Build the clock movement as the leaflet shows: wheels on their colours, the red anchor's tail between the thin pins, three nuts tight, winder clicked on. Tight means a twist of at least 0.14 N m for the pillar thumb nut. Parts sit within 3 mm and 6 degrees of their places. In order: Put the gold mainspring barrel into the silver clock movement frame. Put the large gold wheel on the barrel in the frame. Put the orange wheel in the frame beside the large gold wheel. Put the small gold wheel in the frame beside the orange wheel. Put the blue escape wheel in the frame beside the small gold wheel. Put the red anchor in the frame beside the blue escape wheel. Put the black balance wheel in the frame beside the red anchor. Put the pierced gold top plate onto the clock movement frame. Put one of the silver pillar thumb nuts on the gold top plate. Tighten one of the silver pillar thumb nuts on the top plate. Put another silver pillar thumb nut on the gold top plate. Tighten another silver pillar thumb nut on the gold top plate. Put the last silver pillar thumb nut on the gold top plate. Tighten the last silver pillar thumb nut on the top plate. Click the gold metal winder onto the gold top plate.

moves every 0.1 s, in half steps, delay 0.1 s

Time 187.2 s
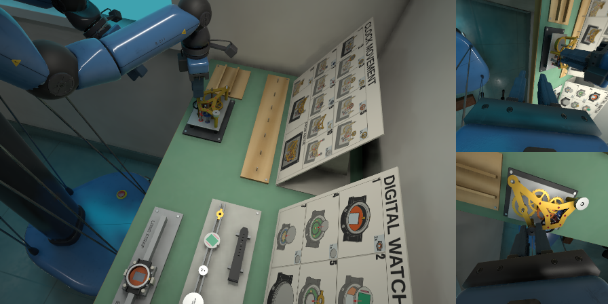C554 R486643408500600500521500402018e428583353 L447634413559579483573439469027e336575446

R499500502500592500500
R499500502500608500500
R499500502501610498500
R499500502501610498500
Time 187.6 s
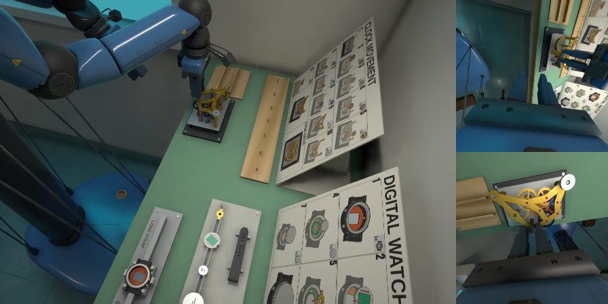C554 R486643408500600500457500410018e428583353 L447634413559579483573439469027e336575446

R499500502500608500500
R499500502502608501500
R499500502502608501500
R499500502500608500500
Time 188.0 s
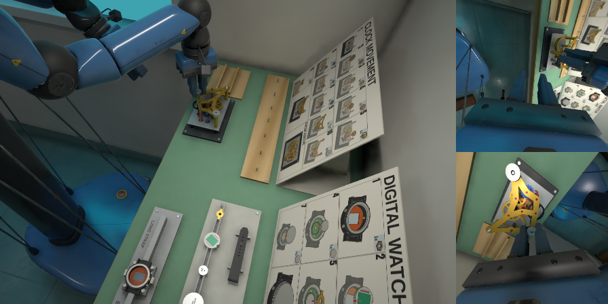C554 R486643408500600500402500480017e428583353 L447634413559579483573439469027e336575446

R497500500500608500500
R497500500500608500500
R497500500502608501500
R497500500502608501500
